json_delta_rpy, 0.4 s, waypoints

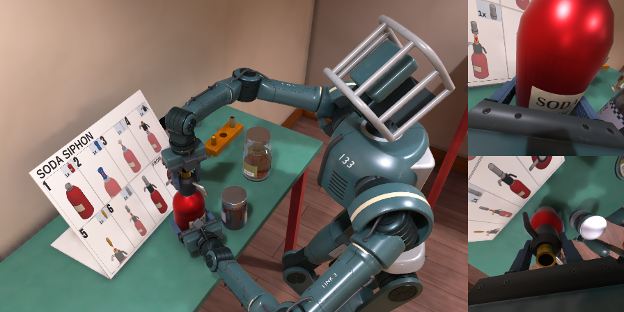R 525 -31 1045, 0 0 -100, -88 -48 0, 52. L 530 -41 880, 45 -88 -17, -89 -45 0, 93. Base. Camera 425 846 1914, -3 -75 -66, -100 4 0

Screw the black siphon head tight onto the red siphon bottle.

{"right": {"position": {"x": -0.4, "y": 0.1, "z": -0.5}, "rotation": {"roll": 0.0, "pitch": 0.0, "yaw": -32.7}, "grip": 0.37}, "left": {"position": {"x": 0.5, "y": -0.2, "z": -0.2}, "rotation": {"roll": 0.0, "pitch": 0.1, "yaw": 1.1}, "grip": 0.69}, "base": {"forward": -0.6, "left": -0.1, "turn_left": 0.0}}
